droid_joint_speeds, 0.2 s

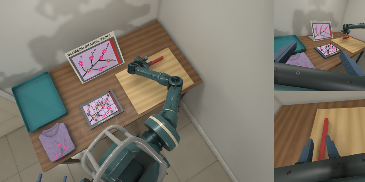R joints 47 57 -65 80 19 -93 -68, 483 -560 101, 7 -80 -59, -100 -8 0, 30. L joints -32 14 61 131 -59 84 -67, 261 326 287, 67 -74 -8, -74 -66 -11, 110. Torso joints 414. Base. Camera 37 -42 1349, 25 -23 -94, -67 -74 0

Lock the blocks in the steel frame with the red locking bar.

[0.13, -0.26, 0.13, -0.68, 0.12, -0.18, 0.09, 0.71, 0.00, 0.00, 0.00, 0.00, 0.00, 0.00, 0.00, 0.00, 0.000, 0.000, 0.000, 0.00]
